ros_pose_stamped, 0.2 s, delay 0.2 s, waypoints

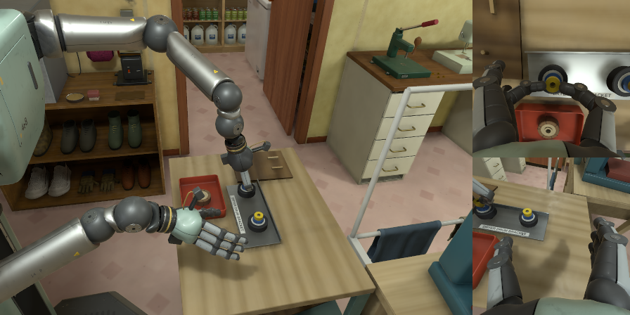R 524 -145 124, 88 7 -47, 17 -97 17, 126, tips 0 -76 145, 23 74 147, 0 74 147, -23 74 147. L 640 77 72, 29 5 -96, -7 -99 -7, 18, tips 0 21 129, 23 -79 145, 0 -15 131, -23 -77 145. Base. Camera 397 -691 769, 20 77 -60, 97 -22 4
right_pose: {position: {x: 0.5242, y: -0.1449, z: 0.1235}, orientation: {x: 0.848, y: 0.117, z: 0.516, w: 0.031}}
right_gripper: {position: 0.1261}
right_thumb: {thumb_x: 0.0000, thumb_y: -0.0758, thumb_z: 0.1448}
right_index: {index_x: 0.0230, index_y: 0.0737, index_z: 0.1467}
right_middle: {middle_x: 0.0000, middle_y: 0.0737, middle_z: 0.1467}
right_ring: {ring_x: -0.0230, ring_y: 0.0737, ring_z: 0.1467}
left_pose: {position: {x: 0.6404, y: 0.0772, z: 0.0719}, orientation: {x: -0.988, y: 0.041, z: -0.146, w: 0.031}}
left_gripper: {position: 0.0181}
left_thumb: {thumb_x: 0.0000, thumb_y: 0.0209, thumb_z: 0.1291}
left_index: {index_x: 0.0230, index_y: -0.0785, index_z: 0.1448}
left_middle: {middle_x: 0.0000, middle_y: -0.0149, middle_z: 0.1309}
left_ring: {ring_x: -0.0230, ring_y: -0.0774, ring_z: 0.1455}
base: {forward: 0.0000, left: 0.0000, turn_left: 0.000}

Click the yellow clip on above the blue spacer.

right_pose: {position: {x: 0.5247, y: -0.1446, z: 0.1234}, orientation: {x: 0.848, y: 0.117, z: 0.516, w: 0.031}}
right_thumb: {thumb_x: 0.0000, thumb_y: -0.0754, thumb_z: 0.1449}
right_index: {index_x: 0.0230, index_y: 0.0736, index_z: 0.1468}
right_middle: {middle_x: 0.0000, middle_y: 0.0736, middle_z: 0.1468}
right_ring: {ring_x: -0.0230, ring_y: 0.0736, ring_z: 0.1468}
left_pose: {position: {x: 0.6406, y: 0.0768, z: 0.0627}, orientation: {x: -0.988, y: 0.034, z: -0.146, w: 0.032}}
left_gripper: {position: 0.0032}
left_thumb: {thumb_x: 0.0000, thumb_y: 0.0059, thumb_z: 0.1211}
left_index: {index_x: 0.0230, index_y: -0.0787, index_z: 0.1449}
left_middle: {middle_x: 0.0000, middle_y: 0.0081, middle_z: 0.1150}
left_ring: {ring_x: -0.0230, ring_y: -0.0781, ring_z: 0.1449}
base: {forward: -0.0002, left: 0.0004, turn_left: 0.000}
